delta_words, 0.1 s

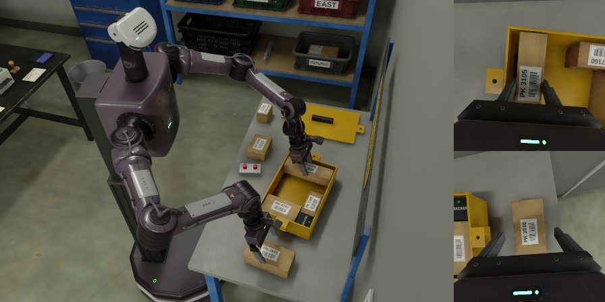R 53 1203 672, 31 94 -15, -43 0 -90, 103. L 239 1232 1035, 30 94 -16, -46 0 -89, 52. Base. Camera 1305, -5 73 68, 100 7 0

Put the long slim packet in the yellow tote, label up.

R down 1 away 1 tipaway 0 L left 1 down 16 tipaway 0 close 3 B500500500
